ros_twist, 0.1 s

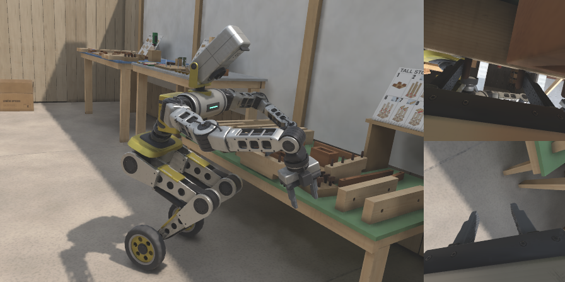R 622 -361 162, 21 35 -91, 65 65 40, 59. L 270 230 109, -45 -77 -46, 86 -51 0, 103. Base. Camera 816 -1405 595, -43 86 -26, 88 46 8

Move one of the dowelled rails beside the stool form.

right_twist: {linear: {x: 0.000, y: 0.000, z: 0.000}, angular: {x: 0.00, y: 0.00, z: 0.00}}
right_gripper: {position: 0.059}
left_twist: {linear: {x: -0.002, y: -0.003, z: -0.005}, angular: {x: 0.00, y: 0.00, z: 0.00}}
left_gripper: {position: 0.093}
cmd_vel: {linear: {x: 0.000, y: 0.000}, angular: {z: 0.00}}
